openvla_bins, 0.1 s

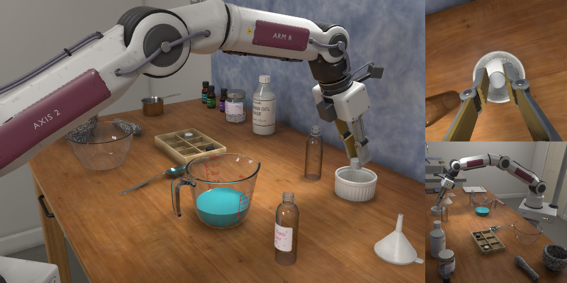R 317 26 980, 40 76 51, 46 32 -83, 23. Camera 485, -2 -93 -36

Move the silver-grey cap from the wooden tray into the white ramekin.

127 134 130 128 128 128 33
